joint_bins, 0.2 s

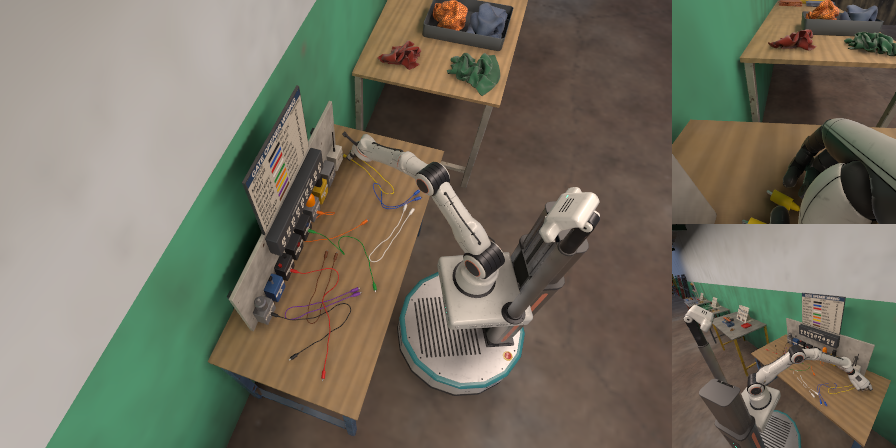R joints 55 52 69 -53 37 108, 503 -721 9, 47 -21 -86, -61 -78 -14, 13, tips 24 42 155, 25 91 156, 9 61 105, -14 57 94, -30 56 85. Torso joints 466. Base. Camera 560 721 1819, 2 -50 -87, -100 5 -5

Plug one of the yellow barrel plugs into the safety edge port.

128 131 128 125 126 132 25 128 128 128 128 128 128 128 128 128 128 128 128 128 128 128 128 128 128 128
